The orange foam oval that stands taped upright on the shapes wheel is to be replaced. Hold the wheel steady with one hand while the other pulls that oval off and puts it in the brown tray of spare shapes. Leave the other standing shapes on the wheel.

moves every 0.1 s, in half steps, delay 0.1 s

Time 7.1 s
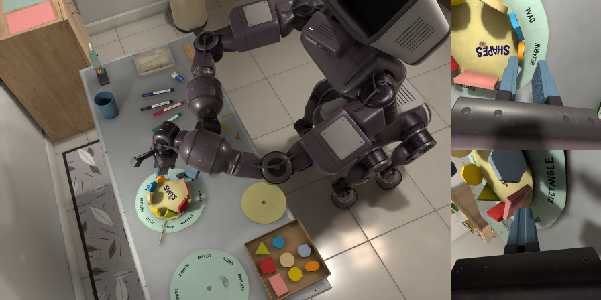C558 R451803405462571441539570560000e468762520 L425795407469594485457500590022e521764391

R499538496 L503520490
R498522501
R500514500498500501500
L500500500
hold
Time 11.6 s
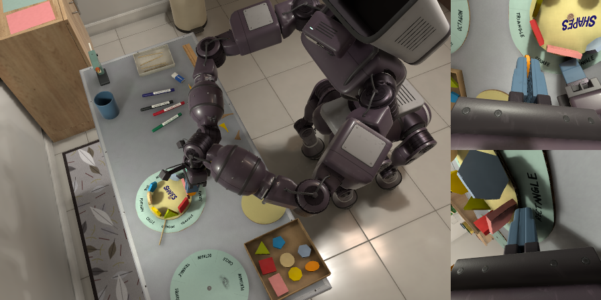C558 R450811404462570440538571559000e469767518 L458783381478593470466522591003e545759362

L606504447477512483500e581474448
L607506449476512481500e586454450
L610506450476512481500e587452458
L610506452477510483500e589462464
L611510454477510483500
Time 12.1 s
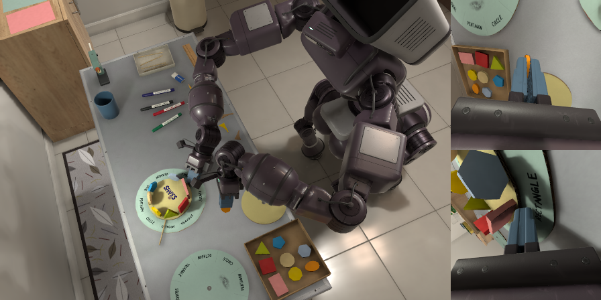C558 R450811404462570440538571559000e469767518 L486783367488587452480545587003e566751349

L610516457479510482500
L608518457479510484500
L609522459479510484500
L605530461480510486500
L594542466483508487500
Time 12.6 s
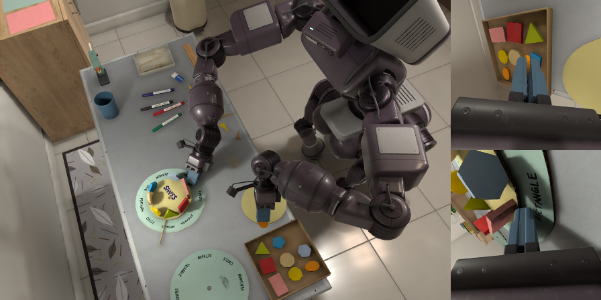C558 R450811404462570440538571559000e469767518 L514787356494577437495563577003e591743342

L581550471486506490500
L558554479491504493500
L538546487
L517530494
hold
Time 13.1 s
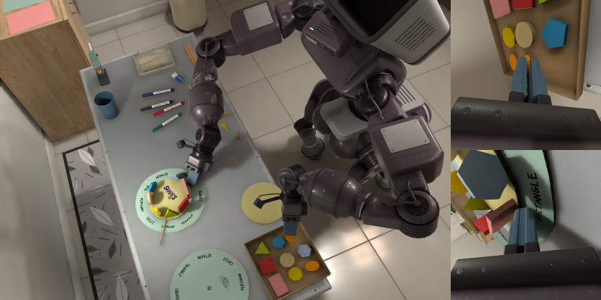C558 R450811404462570440538571559000e469767518 L533798350496570429504571570003e605739342

hold
hold
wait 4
L508510499500498500500
L517522500
L517532500
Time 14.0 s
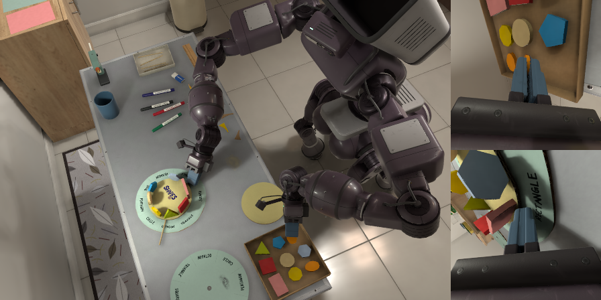C558 R450811404462570440538571559000e469767518 L534800350497570429504571570003e606739342

L509536501
L500532500
L500522500
L500512500
hold
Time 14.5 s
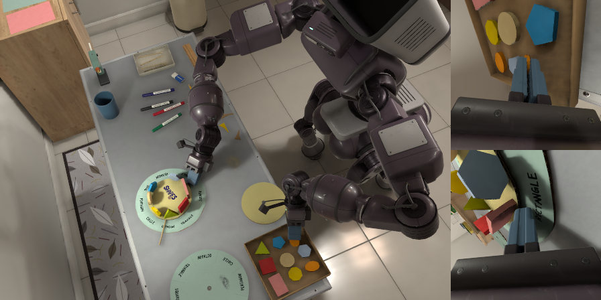C558 R450811404462570440538571559000e469767518 L536807350497570429503571570003e605742342

hold
L498502501502500499514
hold
hold
hold
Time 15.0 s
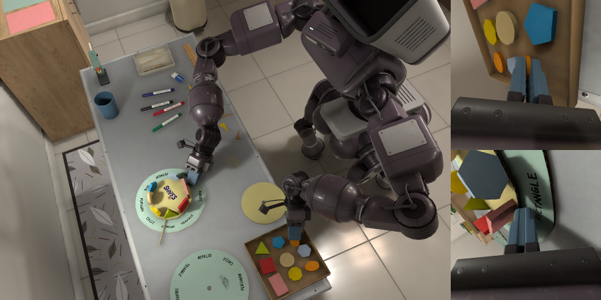C558 R450811404462570440538571559000e469767518 L536808350497571429504571571013e605742342

hold
hold
L501500502
L501498508
R500506500 L499494515
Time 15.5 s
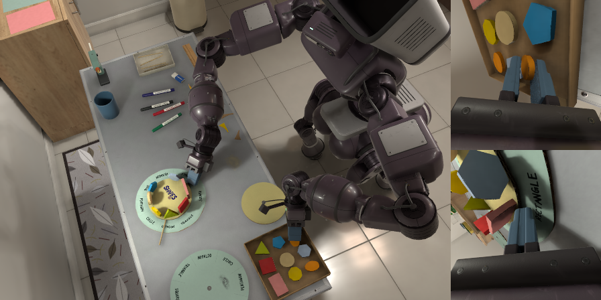C558 R450811404462570440538571559000e469767518 L536808350497571429504571571017e605742342

R500500500 L499490522
R501484502 L500474523
R501458502 L502450523504500501500
R505428507e491454510 L501426521513500500533
R510410516 L504414522525500499500
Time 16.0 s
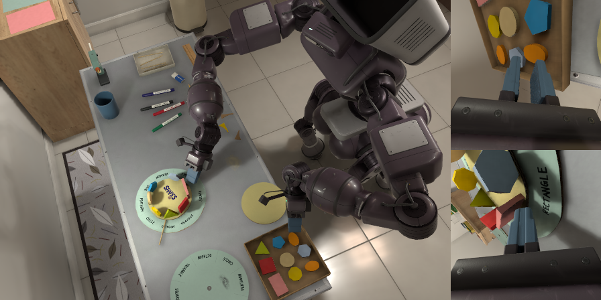C558 R450805404462570440538571559000e469765518 L536800356497572431503569572017e605741342

R512408523500500500540 L502412523533500499500
R516412528 L501414521535500498500
R516424528 L500424517531500497500
R514438527 L500434513525500499500
R511460519 L499454509517500500500
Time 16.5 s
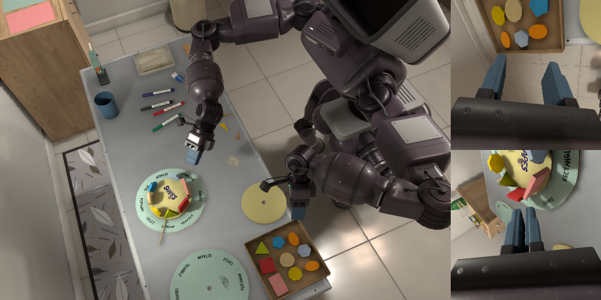C558 R454783411462570440538571559012e466753525 L537778361498588453504547588050e614729344

R505482509 L499478504508500499500
hold
hold
hold
hold
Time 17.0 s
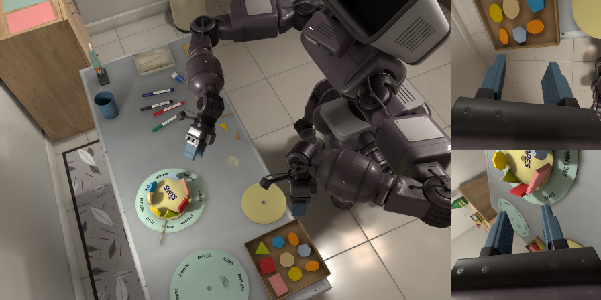C558 R455779413462570440538571559040e465750527 L537774362498591458504542591050e615728345

hold
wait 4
L502502499
hold
hold
hold
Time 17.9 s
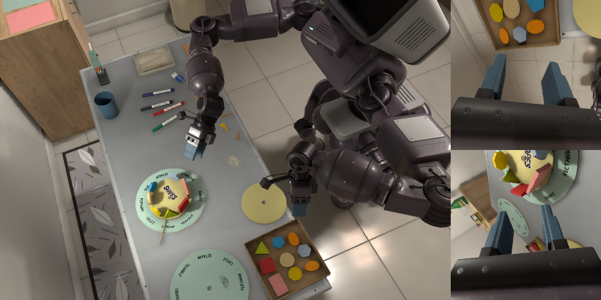C558 R455779413462570440538571559040e465750527 L537774362498591458504542590050e616727345

L500500500
hold
hold
hold
hold
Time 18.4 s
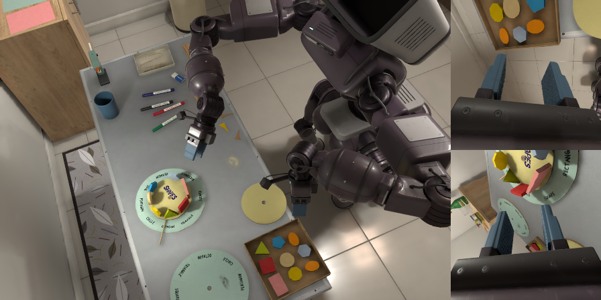C558 R455779413462570440538571559040e465750527 L537774362498591458504542590050e616727345

hold
hold
hold
hold
hold
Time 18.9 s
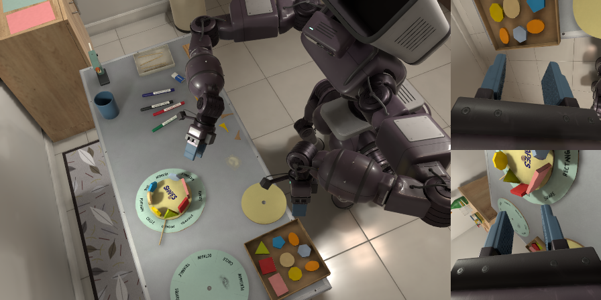C558 R455779412462570440538571559040e465750527 L537774362498591458504542590050e616727345

done
